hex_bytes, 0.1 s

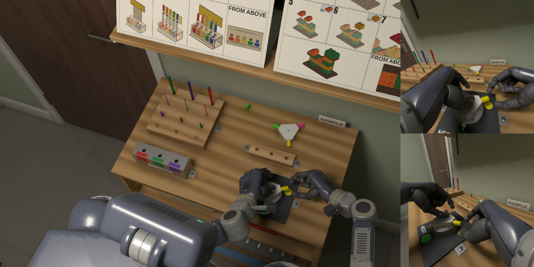R 96 1405 595, -74 66 14, -12 -34 93, 12, tips 15 28 125, 15 65 125, 7 43 74, -9 40 66, -21 40 59. L 25 1381 608, 52 79 33, 12 31 -94, 9, tips 16 -30 124, 16 -65 125, 6 -44 74, -10 -40 66, -21 -39 59. Base. Camera 1445, -12 86 50, 99 14 0

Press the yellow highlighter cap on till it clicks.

8057D5808800800800E15800800800800800800800800800800800800800800800800800800800800800AA8800800800800800800800800800800800800800800800800800800
